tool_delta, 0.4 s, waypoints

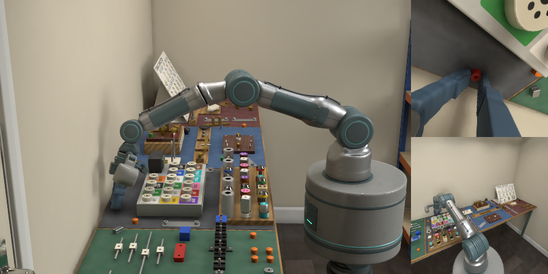R -298 846 1824, -23 94 -25, 27 -18 -95, 19. Base. Camera 1626, 0 32 95, 100 1 0

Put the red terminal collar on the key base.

R498502491500500500494 B500500500
